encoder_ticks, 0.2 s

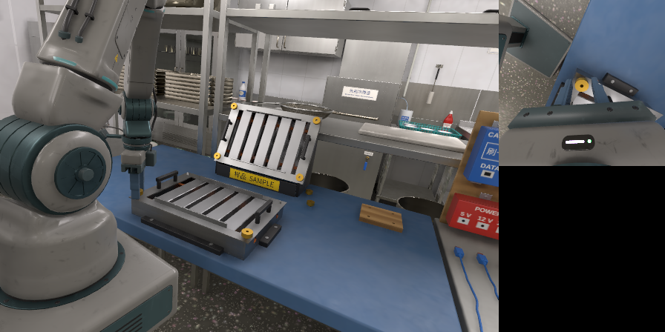R joints -12 25 31 136 -30 25 -64, 325 216 884, 0 0 -100, 74 67 0, 36. Torso joints 530. Base. Camera -78 -400 1221, 79 53 -32, 58 -81 11
1915,2333,2397,3598,1706,2330,1314,36,530,0,0,2048

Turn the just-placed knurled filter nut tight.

1976,2351,2472,3600,1621,2351,1085,36,530,0,0,2048
